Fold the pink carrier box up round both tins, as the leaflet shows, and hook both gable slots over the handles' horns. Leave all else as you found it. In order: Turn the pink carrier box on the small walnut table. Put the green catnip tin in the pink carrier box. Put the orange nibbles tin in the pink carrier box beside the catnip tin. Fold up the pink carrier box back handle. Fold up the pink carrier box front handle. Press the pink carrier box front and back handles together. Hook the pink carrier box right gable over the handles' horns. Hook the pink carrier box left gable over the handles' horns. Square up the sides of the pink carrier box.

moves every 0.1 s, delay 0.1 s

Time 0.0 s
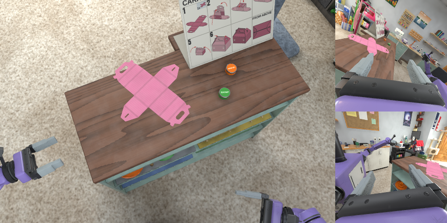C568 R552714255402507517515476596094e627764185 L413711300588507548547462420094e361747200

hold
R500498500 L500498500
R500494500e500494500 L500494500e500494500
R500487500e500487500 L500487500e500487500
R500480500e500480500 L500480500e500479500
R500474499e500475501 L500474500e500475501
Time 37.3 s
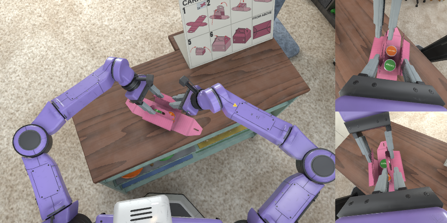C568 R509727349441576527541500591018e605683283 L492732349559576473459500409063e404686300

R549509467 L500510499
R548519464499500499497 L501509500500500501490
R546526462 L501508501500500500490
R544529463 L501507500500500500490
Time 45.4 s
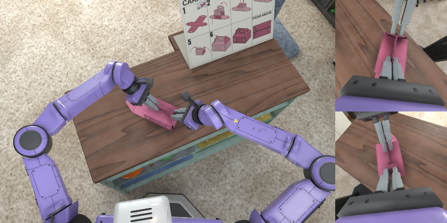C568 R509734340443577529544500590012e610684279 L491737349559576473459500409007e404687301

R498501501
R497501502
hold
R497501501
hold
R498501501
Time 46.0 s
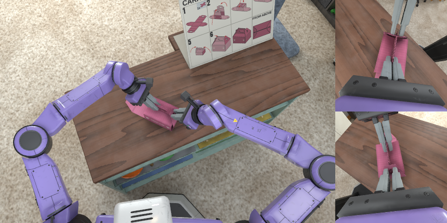C568 R508734340443577529545500590012e610684279 L491737349559576474459500409007e404687301

hold
hold
R500501500
R501500499 L502500499500500500523
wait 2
R501500500
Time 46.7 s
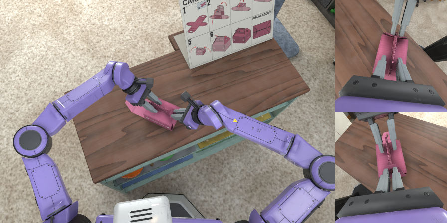C568 R508734340442577529544500590012e610684279 L492737348559576474459500409030e404687301

L500501500500500501470
hold
hold
hold
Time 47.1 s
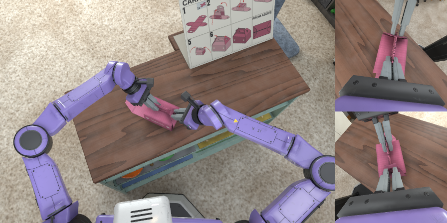C568 R509734340442577529544500590012e610684279 L492737348559577473459500409007e404687301

hold
hold
R500489500500500500505
R499478501500500500512
R490470505
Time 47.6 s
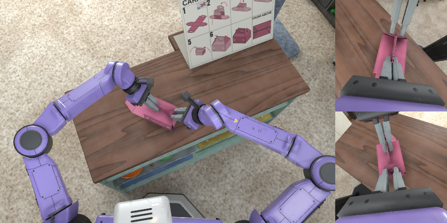C568 R509732340442577529544500590024e610684279 L492737348558577473459500409007e404687301

R480474510
R472487515
R471501516 L500500501501500500512
R478513512 L500498501
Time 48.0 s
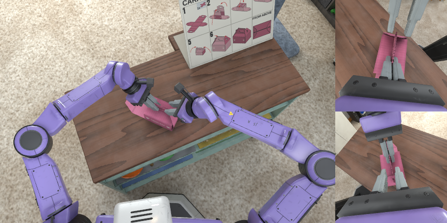C568 R502725343443577528544500590024e605680282 L492737348559577473459500409007e404687301

R486518508 L499495501500501500516
R494517503 L495490502500502500500
R498513501 L490485505500503500500
R500507500 L477484512500503500500
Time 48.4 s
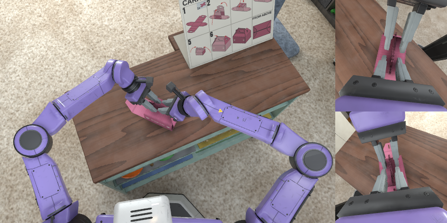C568 R497730346443577528544500590024e600681287 L491735349558577473458500409028e404686301

R500503500500500500476 L464487519500503500494
L452496526
L446504528500501500494
L445514529
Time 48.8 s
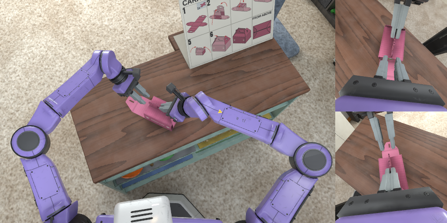C568 R497731346443577528544500590003e600681287 L478732356557577471455500411016e403685300

R500500500501500501500 L446522528
R502499499502500503500 L451531526
R504498498503500505500 L458536523
R506497497504500507500 L472539515
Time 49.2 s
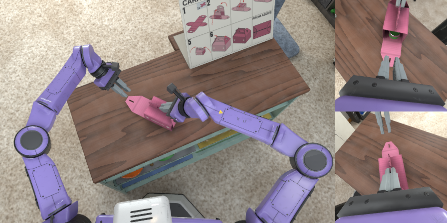C568 R497731346441575529545500590003e601682287 L459739365558576471455500411016e402690300

R507497496504500508500 L485538508500500501497
R507497496504500508500 L495527502
R506497497504500507500 L500513500
R504498498 L508502496
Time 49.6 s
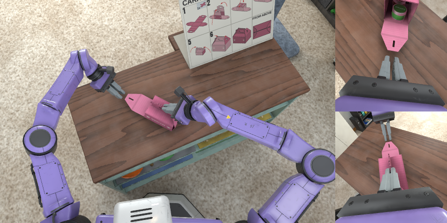C568 R499730345434568533545500589003e606685283 L453751368557577471455500411013e404696303

L515498492
L519494490
L518489491
R497502501498500496500 L517482491
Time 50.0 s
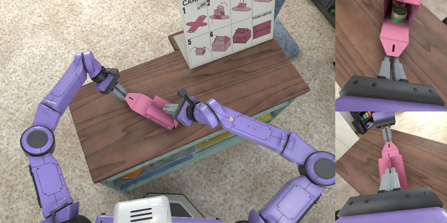C568 R500729344433566534545500589003e608686282 L458750365557577471455500411013e403696302

R494504503496500493500 L516477491
R490506505495500490500 L518474490
R490506505495500490500 L520474490
R493504504497500493500 L524476488
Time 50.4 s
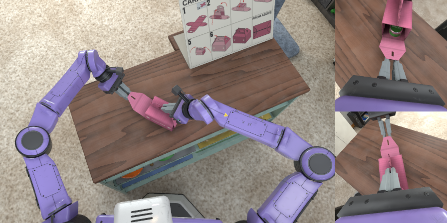C568 R498731345439573530545500589003e604684285 L464742362557577471455500411013e402692301

L526478487
L526483486
L524487487
L521493489500500499500e502493499
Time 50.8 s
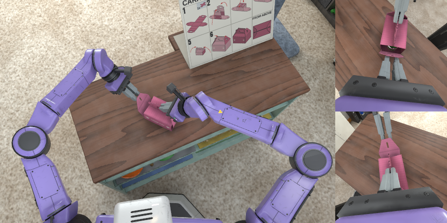C568 R497731346442576529545500589002e600682287 L473735358557577471455500411013e402688300

L518495490
L515498492
L513499493
L512501494
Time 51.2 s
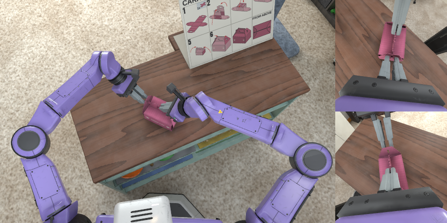C568 R497731346442576529545500589002e600682287 L479733355557577471455500411013e403686300

L511502494
L511502494
L510502495
L507502496
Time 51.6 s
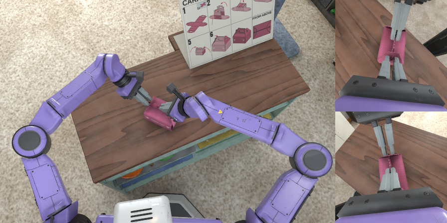C568 R497731346442576529545500589002e600682287 L483734353558577471455500411013e403686300

L504501498
hold
hold
L494495503500500500506
R499500500500500500515 L486489507500500500539
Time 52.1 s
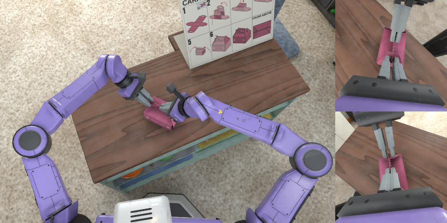C568 R497731346442576529545500589002e600682287 L485734352558577471455500411013e404686300

L478480512
R500498500500500500530 L475473513500500500540
R502492499 L473465515500500500540
R505486498501500500516 L473463514500500500513
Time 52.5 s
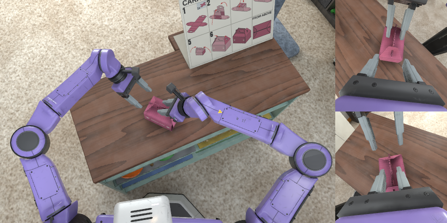C568 R497731346442577528545500589034e600682287 L478729355558577471455500411081e403685299

R509479495 L481472510
R514475492500500500522
R521470488
R528467485500500500522
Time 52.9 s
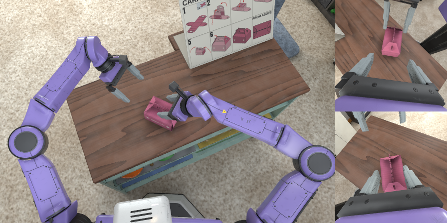C568 R499725345442576529545500589072e603680284 L471718359558576472455501411094e404681299

R535466482
R537468480
R527477485
hold
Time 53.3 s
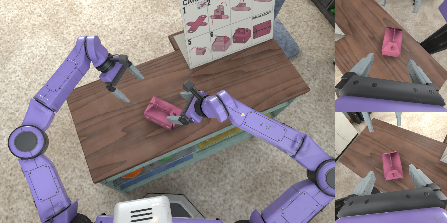C568 R511714339442576530545499589094e611679275 L471718359558577471455500411094e404681299

L499500500
hold
hold
hold
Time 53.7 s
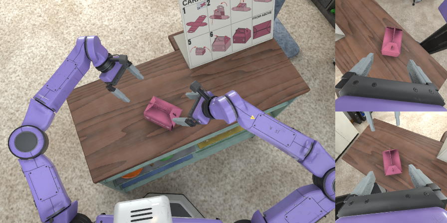C568 R514711337442576529545500589094e613679272 L471718359558577471455500411094e404681299

hold
R505519498500500500479 L504516498500500500478
R509539496500500500460 L508532496500500500460
R512554494499500500478 L512544494499500500473
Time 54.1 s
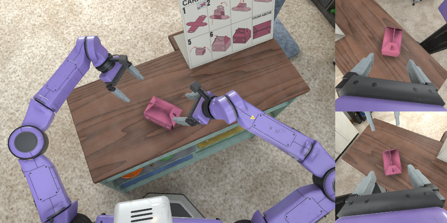C568 R514712337442576529545500589074e614679272 L471719359558577472455501411076e404681299

R511554495499500500489 L513542494500500500487
R506549497 L512538494
R500544499500500500493 L511533493500500500495
R494539502 L511529494500500500500
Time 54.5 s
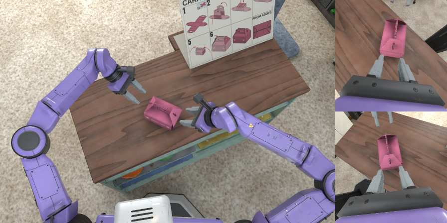C568 R518731336442577528545500589043e617686270 L476734357557577471455500411041e402687300

R491534504 L511524494
R493523503 L508516496
hold
hold
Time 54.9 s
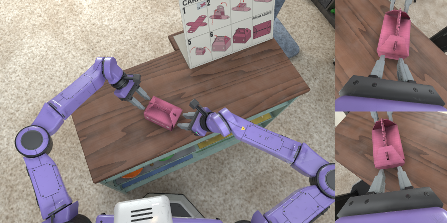C568 R516743337442576528545501590036e616689274 L480743355557577471455500411036e402691301

hold
hold
R500500501
R498500502 L501500500
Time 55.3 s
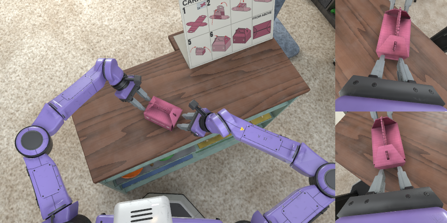C568 R515744337442576529545500589036e616689274 L480744354557577471455500411036e402691301

R496500502 L503500499
R494500503
R494500503 L502500499
R494500503
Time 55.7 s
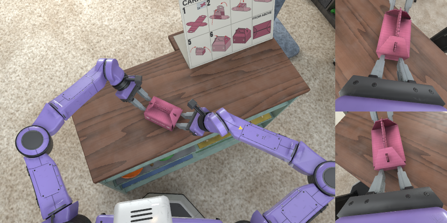C568 R514744337442577529545500589036e615689275 L480744354557577471455500411036e403691301

R494499503
hold
R497500501
R500500500 L500500500
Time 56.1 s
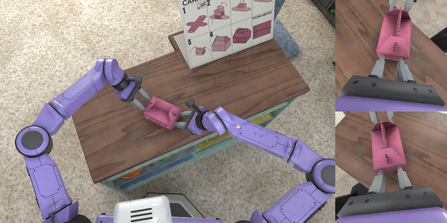C568 R513744338442577529545500589036e614689277 L480744354557577471455500411036e402691301

hold
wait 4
R507492495500500500504 L493491503500500500505
R515483491500500499531 L486481507500500500532
R521469488 L480467510
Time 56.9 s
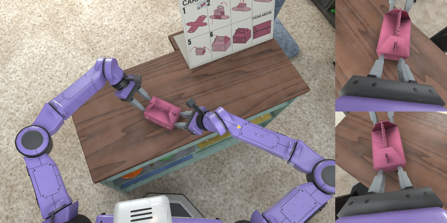C568 R514742337442577529545500589053e614689276 L479742355557577471455500411054e402691301

R522459487500500500528 L479458509500500500527
R521450488 L479451510
R520449489 L480450510
R514463492 L487464507
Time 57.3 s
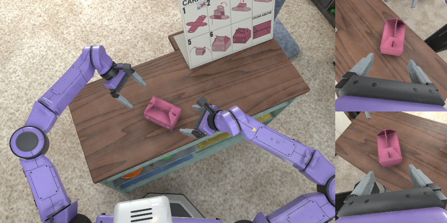C568 R522728333442576529545500589094e619687267 L471728359558577471455500411094e402686299

R507481496
hold
L500501501
hold
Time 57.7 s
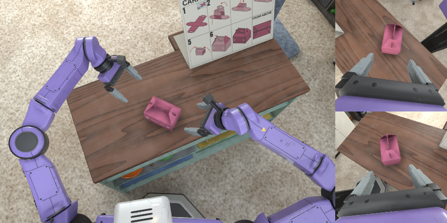C568 R524721332442576529545500589094e621686263 L469721360557577471455500411094e403683299

hold
hold
hold
hold
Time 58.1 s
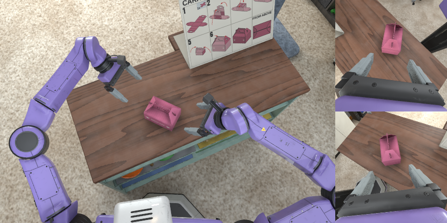C568 R524721332442577529545500589094e621686263 L469721360557577471455500411094e403683299

hold
hold
hold
hold
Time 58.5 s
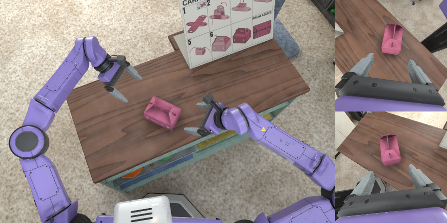C568 R524721332442577529545500589094e621686263 L469721360557577471455500411094e403683299

hold
hold
hold
hold
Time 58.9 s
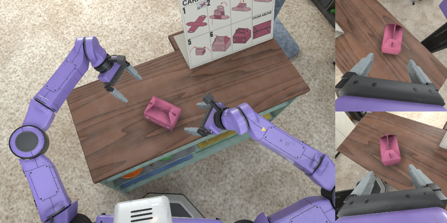C568 R524721332442577529545500589094e621686263 L469721360557577471455500411094e403683299

done
